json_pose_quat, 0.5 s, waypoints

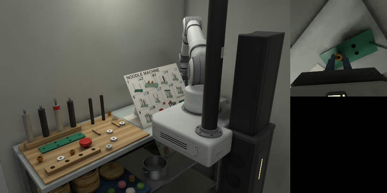R 539 -473 58, 0 -1 -100, -62 -78 1, 23. Base. Camera -465 773 594, 70 -62 -35, -67 -74 -3
{"arm": {"position": [0.539, -0.473, 0.058], "rotation": [0.003, 0.945, -0.328, 0.000], "gripper": 0.023}, "base": [0.000, 0.000, 0.000]}

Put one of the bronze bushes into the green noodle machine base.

{"arm": {"position": [0.538, -0.476, 0.047], "gripper": 0.000}}
